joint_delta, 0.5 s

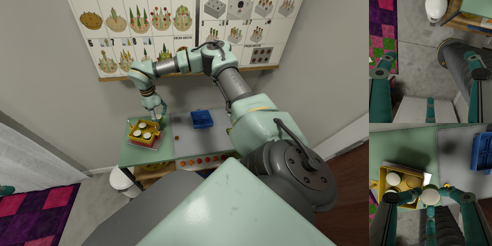R joints 100 35 -110 91 -116 100 1, 536 -234 173, -2 -13 -99, -92 -38 7, 40, tips 0 -28 146, 24 14 146, -25 15 146. L joints 112 61 -86 124 -114 129 -60, 369 288 336, 0 0 -100, 19 -98 0, 142, tips 0 82 147, 71 -41 147, -71 -41 147. Torso joints 400. Base. Head -39 48. Camera 88 -49 633, 52 -42 -75, -63 -78 0

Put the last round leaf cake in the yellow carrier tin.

R445407506391493475522485t500508498i489494496m511495496 L500501501501501500501500 B500500500
